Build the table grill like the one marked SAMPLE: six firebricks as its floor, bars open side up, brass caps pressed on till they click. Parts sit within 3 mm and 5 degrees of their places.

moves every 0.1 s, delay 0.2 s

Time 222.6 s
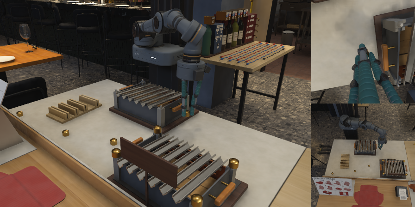C524 R533608482497600495401498515024e511532540

R505479544501483500500
R505488547501482500500
R505495546502482500500
R504503540502484500500
R503510531502488500500
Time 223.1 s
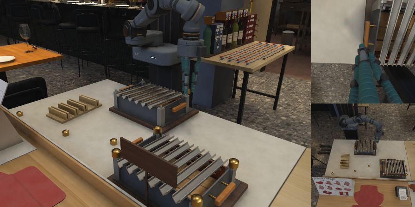C524 R535594503499600494401498485024e504515557

R502512518502493500500
R501510507501497500500
R501506502
hold
hold
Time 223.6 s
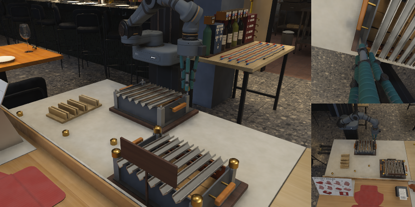C524 R536598517499600496406498467024e501512566

hold
R500503500498500500500
R501506500497499500500
R501507500497499500500
R501507500
